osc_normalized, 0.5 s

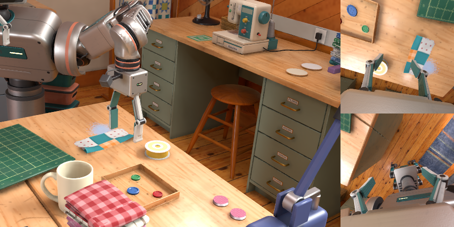R 414 61 194, 0 0 -100, 0 -100 0, 144. L 662 606 71, 0 0 -100, -58 -81 0, 92. Camera 1769 878 630, -91 -12 -40, -16 98 7

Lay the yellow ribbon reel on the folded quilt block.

[0.000, 0.001, 0.000, 0.000, 0.000, 0.000, -1.00, -0.082, 0.391, -0.044, -0.004, -0.001, 0.000, -0.28]
